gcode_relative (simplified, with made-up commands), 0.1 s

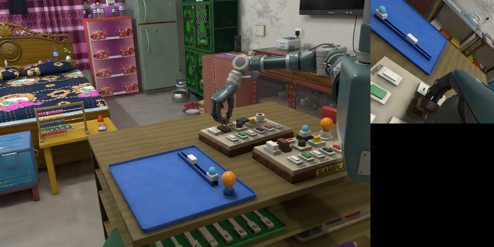R 474 -497 93, 0 1 -100, 70 71 1, 15, tips 15 30 124, 25 60 126, 6 62 125, -10 42 56, -22 41 51. Base. Camera 190 749 528, 32 -89 -33, -95 -32 -6

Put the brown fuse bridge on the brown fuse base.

G91 G1 X0.7 Y-1.2 Z-2.9 A-0.4 B0.0 C-1.0 S0.5
